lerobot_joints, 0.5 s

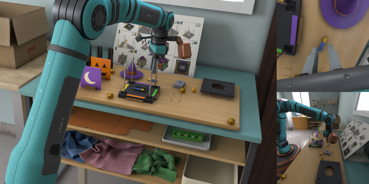R joints 9 23 84 4 76 50, 856 -111 74, -4 7 -100, 86 51 0, 22. Camera -422 -457 607, 86 27 -44, 33 -94 7
{"j1.pos": 8.9, "j2.pos": 22.6, "j3.pos": 83.6, "j4.pos": 3.6, "j5.pos": 76.2, "j6.pos": 49.6, "grip.pos": 20}

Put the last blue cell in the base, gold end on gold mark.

{"j1.pos": 8.1, "j2.pos": 22.3, "j3.pos": 85.2, "j4.pos": 0.0, "j5.pos": 72.6, "j6.pos": -0.1, "grip.pos": 51}
